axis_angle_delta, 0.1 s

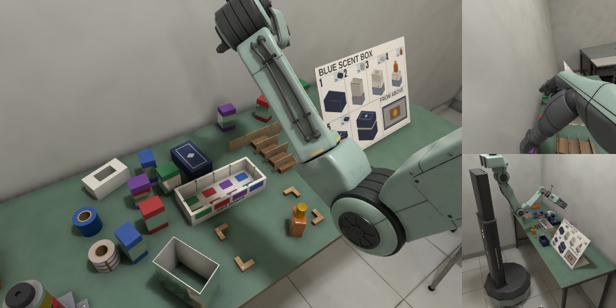R 662 -195 350, 73 -24 -64, -26 -96 7, 115, tips 19 -13 148, 27 125 149, 5 126 150, -16 126 145. Base. Camera 204 312 631, 51 -51 -70, -70 -72 2

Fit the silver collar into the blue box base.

position: -0.1 0.2 -0.1; rotation: -0.37 0.25 0.89 1.1; thumb: 0.0 0.3 0.1; index: 0.0 -0.4 0.1; middle: 0.0 -0.4 0.0; ring: 0.0 -0.4 0.0
